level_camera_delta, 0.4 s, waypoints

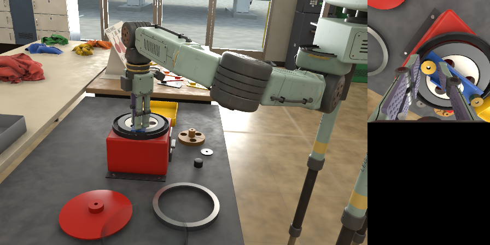R -113 377 820, 0 100 0, -60 0 80, 29. Base. Camera 554, 2 42 91, 100 -6 0

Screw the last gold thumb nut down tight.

R500501500500490500486 B500500500
